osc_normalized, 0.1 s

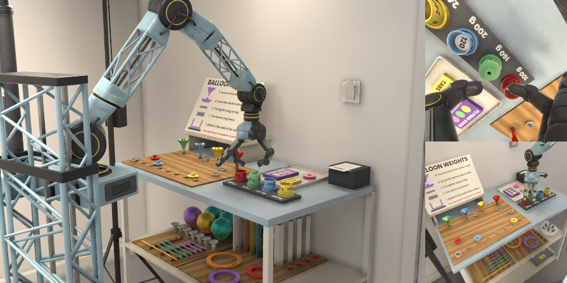R 625 -279 90, 0 0 -100, -46 89 0, 45, tips 0 -36 158, 30 122 159, 0 33 161, -30 125 157. Camera -1037 -1296 584, 79 57 -20, 58 -81 -1

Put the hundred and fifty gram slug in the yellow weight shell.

[0.063, 0.120, 0.029, 0.008, -0.011, 0.009, 0.40, 0.000, 0.000, 0.000, 0.000, -0.008, 0.003, 0.000, 0.000, 0.000, 0.000, 0.000, 0.000]
